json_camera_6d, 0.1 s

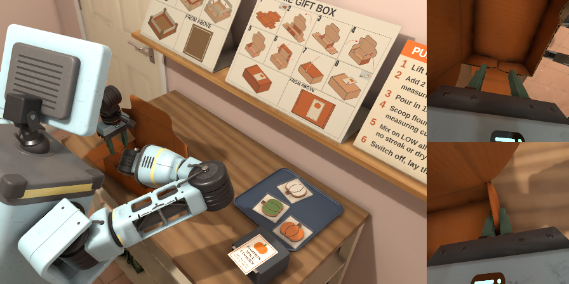R -157 131 1291, 40 33 86, 75 43 -51, 10. L -343 18 1373, 2 77 64, -67 48 -56, 48. Base. Camera 1815, 0 -78 -63
{"right": {"position": [-0.157, 0.131, 1.291], "rotation": [0.536, -0.841, 0.078, 0.745, 0.428, -0.511], "gripper": 0.010}, "left": {"position": [-0.343, 0.018, 1.373], "rotation": [0.742, 0.419, -0.524, -0.671, 0.485, -0.561], "gripper": 0.048}, "base": [0.000, 0.000, 0.000]}

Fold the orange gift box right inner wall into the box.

{"right": {"position": [-0.153, 0.135, 1.293], "rotation": [0.541, -0.838, 0.078, 0.736, 0.426, -0.526], "gripper": 0.008}, "left": {"position": [-0.342, 0.020, 1.378], "rotation": [0.741, 0.424, -0.520, -0.671, 0.475, -0.569], "gripper": 0.051}, "base": [0.000, 0.000, 0.000]}
